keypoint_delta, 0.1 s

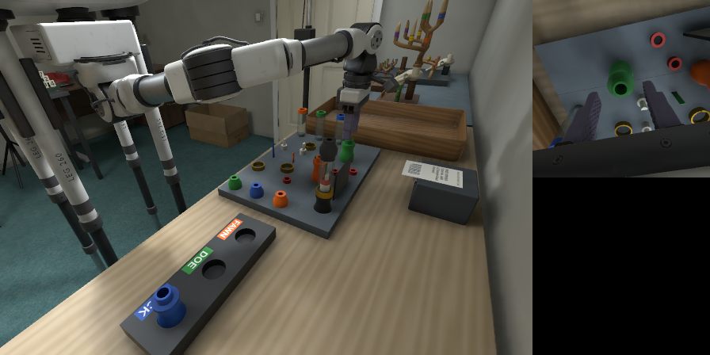R 221 276 656, 0 100 0, -53 0 -85, 52. Camera 387, -2 54 84, 100 4 0

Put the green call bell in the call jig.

R500510500500500500500500500
